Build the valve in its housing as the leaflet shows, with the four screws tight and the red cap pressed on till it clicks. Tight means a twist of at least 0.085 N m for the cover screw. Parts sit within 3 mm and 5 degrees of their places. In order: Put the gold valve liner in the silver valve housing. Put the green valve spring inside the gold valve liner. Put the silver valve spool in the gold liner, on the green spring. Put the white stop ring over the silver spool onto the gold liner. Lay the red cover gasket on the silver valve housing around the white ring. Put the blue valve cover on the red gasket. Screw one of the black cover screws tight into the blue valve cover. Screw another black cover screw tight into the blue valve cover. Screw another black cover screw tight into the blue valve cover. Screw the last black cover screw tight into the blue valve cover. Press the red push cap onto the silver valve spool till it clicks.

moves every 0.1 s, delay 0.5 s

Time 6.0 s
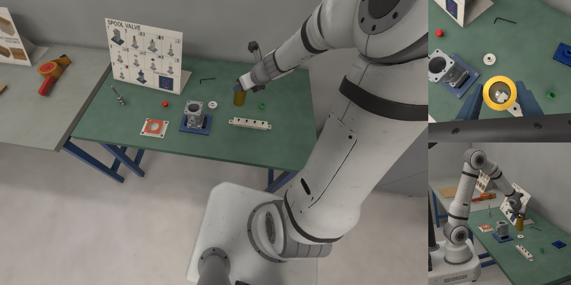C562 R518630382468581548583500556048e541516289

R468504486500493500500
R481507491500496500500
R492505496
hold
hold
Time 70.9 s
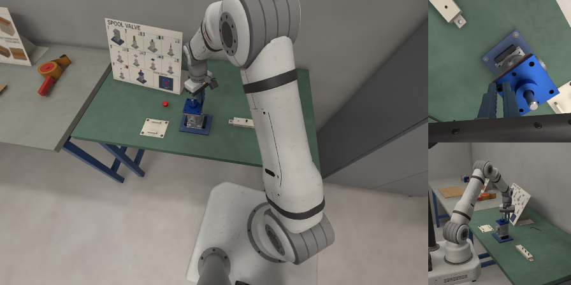C562 R482654386500600501417501444008e513539319

R499501498500559500500
R499500498500559500500
R499500498500559500500
R498501499500559500500
R498501499500559500500
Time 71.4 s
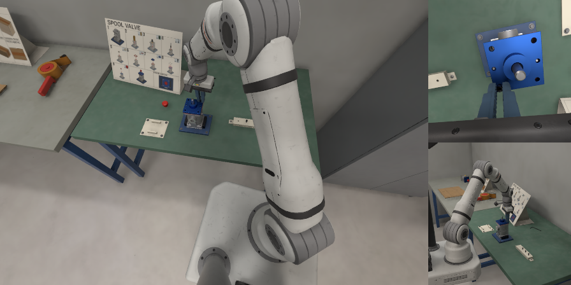C562 R483654386500600500413500549008e513540319

R498501499501559500500
R498501500501559500500
R498500500501554501500
R498500500500534501500
hold
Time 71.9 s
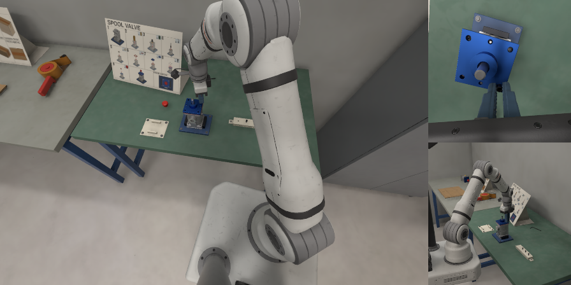C562 R483655386501600500505500600008e513540320

R499500500500502500500
hold
hold
R499500500500495500514
R499500500500488500506
